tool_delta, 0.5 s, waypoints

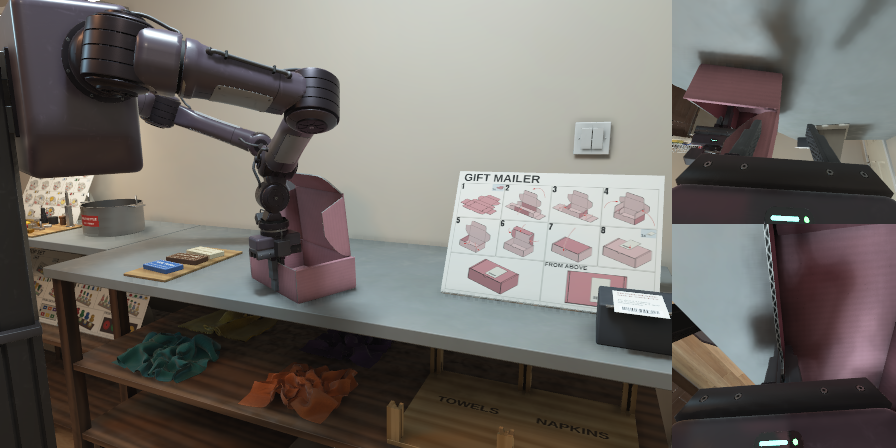R -143 358 1119, 2 100 1, 83 -2 56, 3. L -101 254 1349, 42 67 -61, 83 -1 56, 64. Base. Camera 378, 0 19 98, 100 2 0

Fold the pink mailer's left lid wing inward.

R500500506503500500497 L435479503501478500479 B500500500
